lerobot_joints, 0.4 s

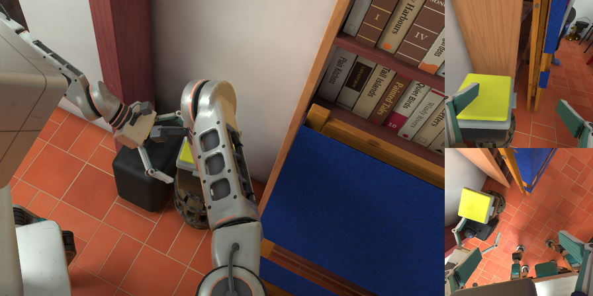R joints 118 -2 -94 82 -119 105 -128, 561 90 771, 0 0 -100, 0 -100 0, 144. L joints 23 56 -44 111 -2 -16 48, 570 249 535, 72 -48 -50, -60 -80 -8, 144. Torso joints 123. Camera 379 -377 1832, 20 42 -88, 96 -28 8
{"right_j1.pos": 118.2, "right_j2.pos": -2.4, "right_j3.pos": -93.6, "right_j4.pos": 82.4, "right_j5.pos": -119.2, "right_j6.pos": 104.8, "right_j7.pos": -128.3, "right_grip.pos": 100, "left_j1.pos": 23.4, "left_j2.pos": 56.1, "left_j3.pos": -44.2, "left_j4.pos": 111.3, "left_j5.pos": -2.1, "left_j6.pos": -16.0, "left_j7.pos": 47.8, "left_grip.pos": 100, "t1.pos": 123.4}

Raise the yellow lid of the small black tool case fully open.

{"right_j1.pos": 118.2, "right_j2.pos": -2.4, "right_j3.pos": -93.6, "right_j4.pos": 82.3, "right_j5.pos": -119.2, "right_j6.pos": 104.8, "right_j7.pos": -128.3, "right_grip.pos": 100, "left_j1.pos": 11.0, "left_j2.pos": 35.7, "left_j3.pos": -22.9, "left_j4.pos": 97.6, "left_j5.pos": -30.0, "left_j6.pos": 4.8, "left_j7.pos": 32.3, "left_grip.pos": 100, "t1.pos": 123.4}
